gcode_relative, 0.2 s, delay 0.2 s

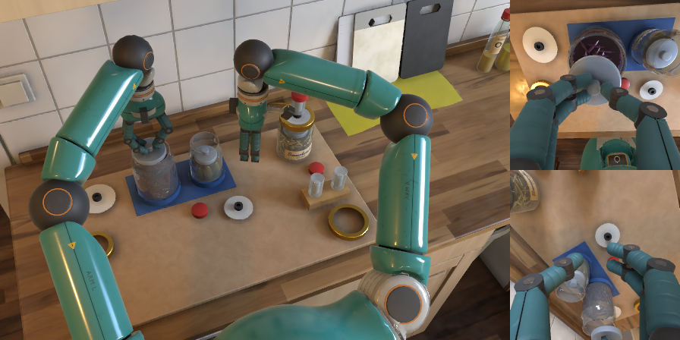R 500 -121 198, 0 0 -100, -89 47 0, 28, tips 0 -23 145, 12 22 147, -12 22 147. L 590 82 194, -1 2 -100, -10 -99 -2, 9, tips 0 14 145, 12 -11 147, -12 -12 147. Base. Camera -185 160 1021, 59 -25 -77, -37 -93 2

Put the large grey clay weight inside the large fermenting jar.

T2 G91 G1 X6.8 Y-1.4 Z-12.7 A0.0 B0.0 C0.0 S0.0
